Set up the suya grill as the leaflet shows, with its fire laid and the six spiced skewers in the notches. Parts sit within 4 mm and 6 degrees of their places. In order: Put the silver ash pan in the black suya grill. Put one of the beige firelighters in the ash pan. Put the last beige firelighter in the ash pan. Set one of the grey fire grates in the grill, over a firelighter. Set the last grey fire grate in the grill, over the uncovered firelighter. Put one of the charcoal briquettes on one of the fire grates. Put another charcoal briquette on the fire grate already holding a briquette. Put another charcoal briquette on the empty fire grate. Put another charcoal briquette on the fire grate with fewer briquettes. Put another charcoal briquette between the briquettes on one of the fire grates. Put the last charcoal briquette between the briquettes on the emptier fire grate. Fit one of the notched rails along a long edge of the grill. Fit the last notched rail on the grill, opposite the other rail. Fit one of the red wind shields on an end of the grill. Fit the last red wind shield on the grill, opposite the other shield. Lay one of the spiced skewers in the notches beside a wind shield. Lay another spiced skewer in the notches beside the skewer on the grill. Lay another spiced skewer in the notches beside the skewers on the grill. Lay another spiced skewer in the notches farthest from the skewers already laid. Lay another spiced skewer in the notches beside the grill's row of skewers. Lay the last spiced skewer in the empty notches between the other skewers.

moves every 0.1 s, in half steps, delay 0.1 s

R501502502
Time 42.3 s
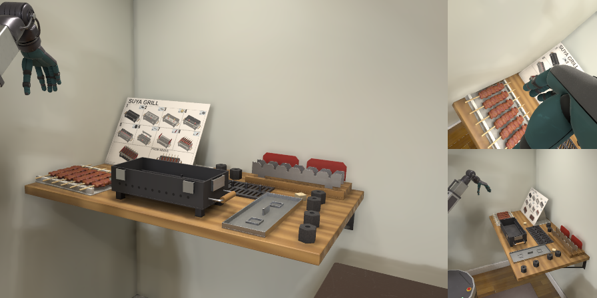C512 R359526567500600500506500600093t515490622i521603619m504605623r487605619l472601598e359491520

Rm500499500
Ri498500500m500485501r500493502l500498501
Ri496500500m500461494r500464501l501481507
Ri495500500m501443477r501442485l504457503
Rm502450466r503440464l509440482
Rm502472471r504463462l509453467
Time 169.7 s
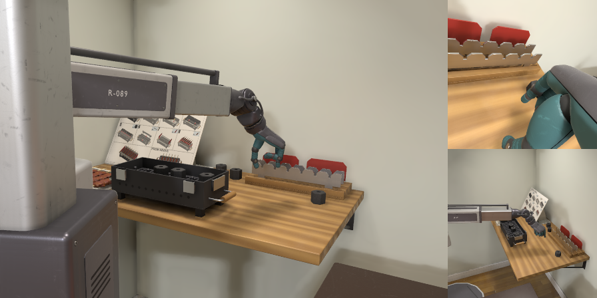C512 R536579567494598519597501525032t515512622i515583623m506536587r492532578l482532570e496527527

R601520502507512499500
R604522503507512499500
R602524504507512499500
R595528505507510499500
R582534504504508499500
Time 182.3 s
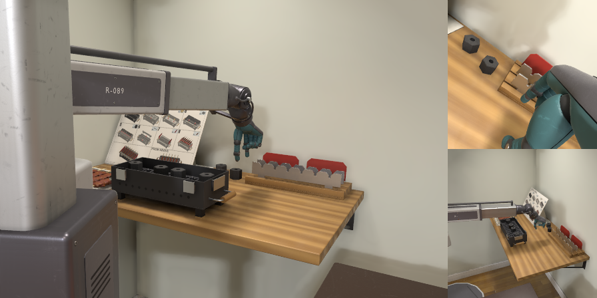C512 R518578589495600502547501588032t515512622i515583623m506536587r492531579l482532570e494525541

R567522511499490493500
R543518507501494494500
R522512503500496497500
R508506501
hold
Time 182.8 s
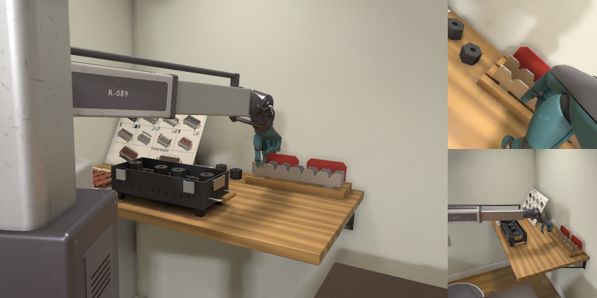C512 R532582591498600501541500591032t515512622i515583623m506536587r492531579l482532570e510529544

hold
hold
hold
B505504500
B514511500
R498504504 B523519501
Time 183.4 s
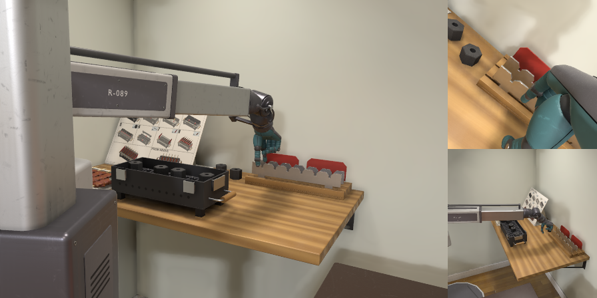C512 R531582592498600501541500591032t515512622i515583623m506536587r492531579l482532570e509529545

B531526501
B537531501
B543535501
B547539501
B549540501
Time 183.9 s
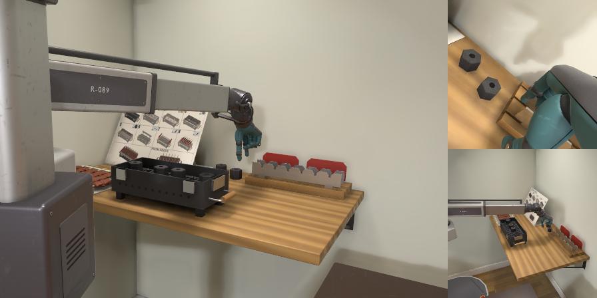C512 R515582614498600501540500591032t515512622i515583623m506536587r492531579l482532570e495529564

B549540501
B546538501
B542535501
B536529500
B529523500
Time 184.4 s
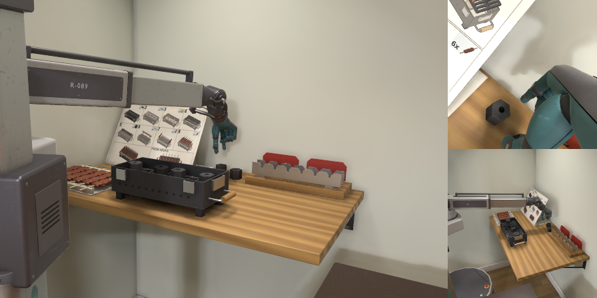C512 R495582640499600501540500592032t515512622i515583623m506536587r492531579l482532570e475529591

B520516501
B510509500
hold
hold
hold
